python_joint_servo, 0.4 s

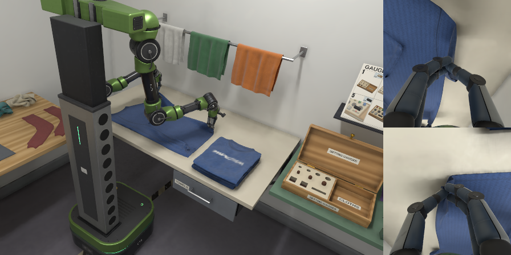R joints 30 3 98 24 -64 145, 514 -426 859, 6 -1 -100, -100 -2 -6, 0, tips 0 -7 146, 12 4 147, -12 5 147. L joints -20 9 101 -16 -68 -159, 573 73 921, 8 0 -100, 100 1 8, 0, tips 0 5 145, 12 0 146, -12 -5 147. Torso joints 681. Base. Camera -968 -1091 1854, 74 41 -53, 53 -85 8
right.servo_j([0.532, 0.058, 1.702, 0.410, -1.108, 2.527])
right.gripper.move(0.000)
right.move_thumb(0.000, -0.007, 0.146)
right.move_index(0.012, 0.004, 0.147)
right.move_middle(-0.012, 0.005, 0.147)
left.servo_j([-0.353, 0.150, 1.767, -0.276, -1.182, -2.768])
left.gripper.move(0.000)
left.move_thumb(0.000, 0.005, 0.145)
left.move_index(0.012, 0.000, 0.146)
left.move_middle(-0.012, -0.005, 0.147)
torso.move(0.681)
base.move(0.000, 0.000, 0.000)

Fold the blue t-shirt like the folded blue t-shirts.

right.servo_j([0.592, -0.044, 1.810, 0.516, -1.065, 2.427])
right.move_thumb(0.000, 0.009, 0.137)
right.move_index(0.012, -0.008, 0.140)
right.move_middle(-0.012, -0.008, 0.141)
left.servo_j([-0.421, -0.047, 2.017, -0.351, -1.171, -2.702])
left.move_thumb(0.000, -0.010, 0.137)
left.move_index(0.012, 0.010, 0.141)
left.move_middle(-0.012, 0.009, 0.140)
